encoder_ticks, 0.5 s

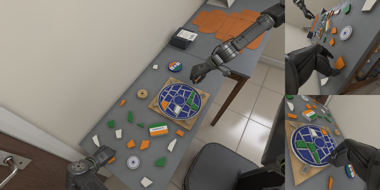R joints 98 67 -122 131 47 -40 47, 422 -181 92, 0 0 -100, 81 59 0, 0, tips 13 32 104, 14 47 106, 5 37 62, -8 34 56, -17 33 50. L joints 70 50 -89 50 132 -69 -122, 573 348 31, 28 -7 -96, 21 98 -1, 26, tips 13 -13 105, 12 -66 106, 6 -37 62, -8 -34 55, -18 -32 50. Torso joints 674. Base. Camera 301 350 757, 39 -40 -83, -81 -58 -9
3160,2813,660,3541,2586,1597,2579,0,13,32,104,14,47,106,5,37,62,-8,34,56,-17,33,50,2848,2613,1033,2619,3555,1258,655,26,13,-13,105,12,-66,106,6,-37,62,-8,-34,55,-18,-32,50,674,0,0,2048

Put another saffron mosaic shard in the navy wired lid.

3160,2813,660,3540,2586,1598,2579,0,13,31,104,14,47,106,5,37,62,-8,34,55,-18,33,50,2823,2595,1042,2585,3553,1265,627,12,12,-22,105,12,-56,106,6,-37,63,-8,-34,55,-17,-33,49,674,0,0,2048
